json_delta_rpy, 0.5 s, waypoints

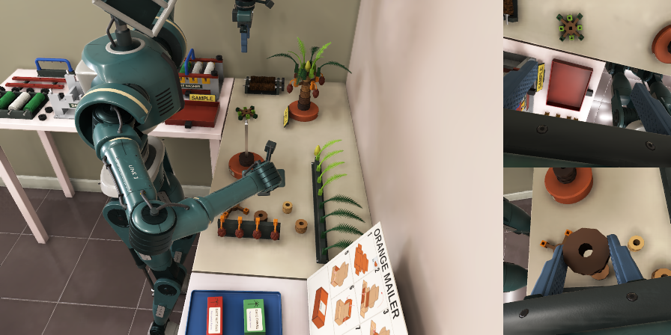R 402 -140 1034, -7 70 -71, 99 11 0, 46. L 315 400 1211, 0 0 -100, 0 -100 0, 110. Base. Camera 429 -978 1823, -5 75 -66, 100 7 0

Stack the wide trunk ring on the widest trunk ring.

{"right": {"position": {"x": -40.9, "y": 158.8, "z": 53.3}, "rotation": {"roll": 0.2, "pitch": 0.3, "yaw": 35.2}, "grip": 0.38}, "left": {"position": {"x": 0.1, "y": 0.2, "z": -0.1}}, "base": {"forward": 0.0, "left": -0.2, "turn_left": 0.0}}
